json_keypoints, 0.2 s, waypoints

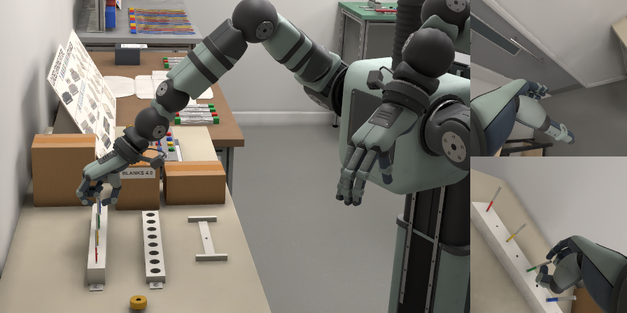R 622 -248 86, 12 -2 -99, 97 -19 12, 7, tips 14 25 90, 15 53 92, 6 36 62, -8 34 55. L 470 382 330, 0 0 -100, -97 -23 1, 81, tips 13 10 103, 18 -89 104, 3 -89 105, -11 -90 102. Base. Camera 1155 1148 718, -49 -80 -33, -86 51 4
{"right": {"points": [607.6, -245.5, 205.0, 608.9, -245.3, 84.3, 634.9, -250.5, 87.5], "thumb": [14.5, 25.3, 90.2], "index": [15.1, 53.0, 92.2], "middle": [5.7, 36.3, 62.4], "ring": [-8.2, 33.8, 55.3]}, "left": {"points": [470.6, 382.8, 449.6, 421.1, 370.9, 329.8, 519.1, 393.9, 329.3], "thumb": [12.6, 10.3, 103.3], "index": [17.7, -89.0, 104.3], "middle": [3.4, -89.5, 105.3], "ring": [-10.6, -90.1, 102.1]}, "base": [0.0, 0.0, 0.000]}

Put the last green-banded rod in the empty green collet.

{"right": {"points": [607.6, -245.4, 204.9, 611.6, -245.8, 84.5, 632.2, -249.9, 87.1], "thumb": [14.5, 30.2, 90.2], "index": [15.1, 47.0, 91.2], "middle": [5.7, 36.3, 62.5], "ring": [-8.2, 33.8, 54.9]}, "left": {"points": [470.8, 382.8, 449.5, 421.3, 370.9, 329.8, 519.2, 393.8, 329.2]}}
